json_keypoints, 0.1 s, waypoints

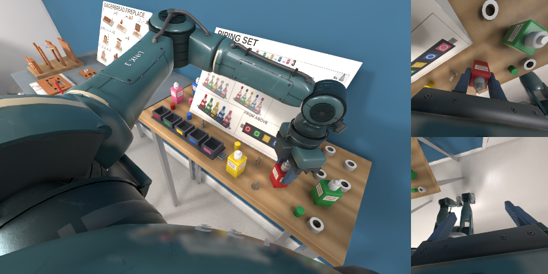R 287 -326 242, 0 0 -100, 0 -100 0, 110. L 409 73 50, -1 0 -100, -69 -72 1, 37. Base. Camera 90 54 433, 52 47 -72, 67 -75 0
{"right": {"points": [286.9, -326.2, 361.9, 287.3, -261.3, 241.9, 287.4, -391.3, 241.9]}, "left": {"points": [410.2, 72.5, 169.7, 388.8, 52.3, 49.9, 428.3, 93.8, 49.5]}, "base": [0.0, 0.0, 0.000]}

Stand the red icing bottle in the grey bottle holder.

{"right": {"points": [287.4, -326.3, 361.9, 287.4, -261.3, 241.9, 287.3, -391.3, 241.9]}, "left": {"points": [409.2, 76.6, 191.7, 389.8, 56.1, 71.9, 427.5, 95.6, 71.5]}, "base": [0.0, 0.1, 0.000]}
